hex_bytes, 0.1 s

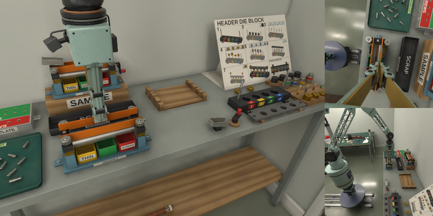R -159 350 489, 0 100 0, -42 0 91, 2. Base. Camera 472, 2 56 83, 100 -3 0

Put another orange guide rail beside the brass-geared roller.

801802829800800800FFF800800800
